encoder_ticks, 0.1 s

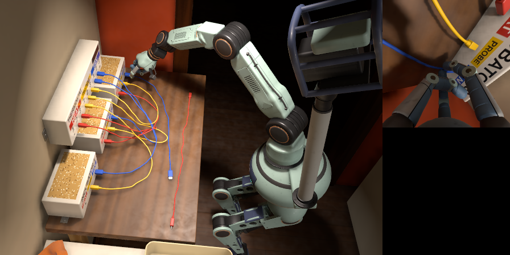R joints 36 33 83 53 32 -72, 596 -336 32, 61 -2 -79, 79 -3 61, 16, tips 0 29 102, 8 -4 145, -11 -3 145. Torso joints 148. Base. Camera 345 939 1129, -2 -67 -74, -100 -5 7
2459,2421,2990,2656,2417,1223,16,0,29,102,8,-4,145,-11,-3,145,148,0,0,2048

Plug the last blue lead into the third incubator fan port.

2447,2439,2952,2634,2418,1258,31,0,29,103,9,19,151,-13,20,150,148,0,0,2048
